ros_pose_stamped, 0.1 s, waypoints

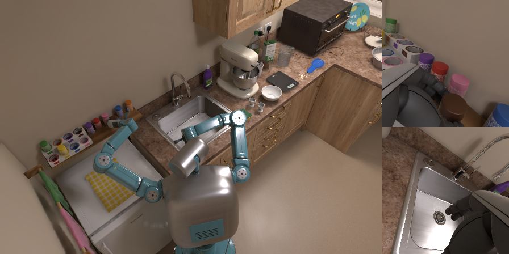R 410 3 1074, 0 0 -100, 100 0 0, 96, tips 15 -12 123, 21 106 124, 4 106 125. L 643 423 1138, 83 5 -55, 5 -100 0, 40, tips 16 -19 125, 21 -73 126, 4 -74 126. Base. Camera -638 98 2399, 65 -8 -75, -19 -98 -6
right_pose: {position: {x: 0.4096, y: 0.0027, z: 1.0735}, orientation: {x: -0.707, y: -0.707, z: 0.000, w: 0.000}}
right_gripper: {position: 0.0960}
right_thumb: {thumb_x: 0.0150, thumb_y: -0.0120, thumb_z: 0.1231}
right_index: {index_x: 0.0212, index_y: 0.1056, index_z: 0.1243}
right_middle: {middle_x: 0.0040, middle_y: 0.1063, middle_z: 0.1253}
left_pose: {position: {x: 0.6435, y: 0.4227, z: 1.1384}, orientation: {x: -0.880, y: -0.022, z: -0.475, w: 0.014}}
left_gripper: {position: 0.0399}
left_thumb: {thumb_x: 0.0156, thumb_y: -0.0187, thumb_z: 0.1247}
left_index: {index_x: 0.0213, index_y: -0.0734, index_z: 0.1257}
left_middle: {middle_x: 0.0044, middle_y: -0.0738, middle_z: 0.1256}
base: {forward: 0.0000, left: 0.0000, turn_left: 0.000}

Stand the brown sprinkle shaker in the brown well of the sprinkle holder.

right_pose: {position: {x: 0.4096, y: 0.0029, z: 1.0731}, orientation: {x: -0.707, y: -0.707, z: 0.000, w: 0.000}}
left_pose: {position: {x: 0.6442, y: 0.4229, z: 1.1391}, orientation: {x: -0.880, y: -0.022, z: -0.475, w: 0.014}}
left_gripper: {position: 0.0223}
left_thumb: {thumb_x: 0.0146, thumb_y: -0.0220, thumb_z: 0.1247}
left_index: {index_x: 0.0213, index_y: -0.0694, index_z: 0.1257}
left_middle: {middle_x: 0.0044, middle_y: -0.0695, middle_z: 0.1256}
base: {forward: -0.0001, left: 0.0002, turn_left: 0.000}
